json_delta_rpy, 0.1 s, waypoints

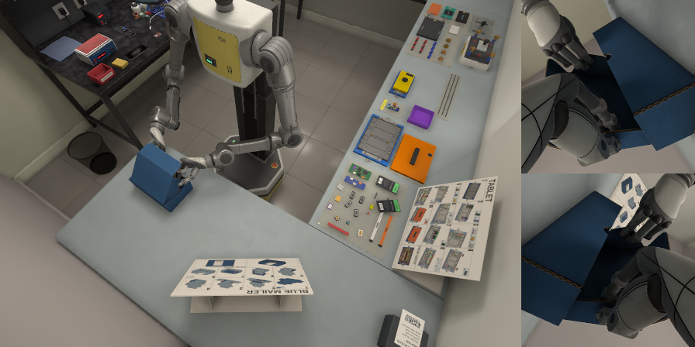R 585 -101 118, 99 -3 -13, 4 100 5, 0, tips 17 40 133, 23 54 134, 7 55 134, -12 46 60. L 583 98 116, 99 5 -12, -6 100 -5, 2, tips 16 -37 134, 26 -53 135, 6 -56 134, -11 -46 60. Base. Camera 786 677 1092, -40 -28 -87, -58 82 0

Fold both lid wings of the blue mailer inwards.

{"right": {"position": {"x": 0.9, "y": 0.1, "z": -1.2}, "rotation": {"roll": -0.1, "pitch": 0.1, "yaw": -0.1}, "thumb": {"thumb_x": -2.0, "thumb_y": 25.0, "thumb_z": -11.0}, "index": {"index_x": -1.1, "index_y": -14.3, "index_z": -7.2}, "middle": {"middle_x": -1.0, "middle_y": -4.0, "middle_z": -1.0}, "ring": {"ring_x": 0.0, "ring_y": -0.2, "ring_z": 0.2}}, "left": {"position": {"x": 0.3, "y": 0.3, "z": 0.1}, "rotation": {"roll": 0.1, "pitch": 0.1, "yaw": 0.1}, "grip": 0.21, "thumb": {"thumb_x": -1.6, "thumb_y": 9.6, "thumb_z": -0.4}, "index": {"index_x": 0.9, "index_y": -14.9, "index_z": 0.3}, "middle": {"middle_x": 0.0, "middle_y": -13.1, "middle_z": 1.0}, "ring": {"ring_x": 0.0, "ring_y": 1.5, "ring_z": 5.0}}, "base": {"forward": -0.3, "left": -0.7, "turn_left": 0.0}}
